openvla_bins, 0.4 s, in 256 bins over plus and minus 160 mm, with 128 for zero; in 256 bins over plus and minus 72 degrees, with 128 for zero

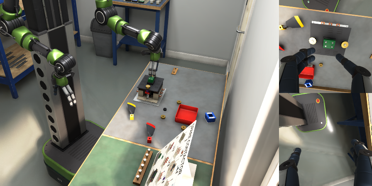R -402 24 1396, 1 83 55, 79 34 -52, 126, tips 0 -75 146, 12 74 147, -12 74 147. L 88 -125 1555, -3 83 56, 31 -52 79, 54, tips 0 36 145, 12 -35 146, -12 -35 146. Base. Camera 1732, 2 -81 -58

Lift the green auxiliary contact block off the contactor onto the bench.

129 128 128 128 128 128 255 128 128 128 128 128 128 128 128 128 129 128 129 128 128 128 109 128 128 128 128 128 128 128 128 128 101 138 125
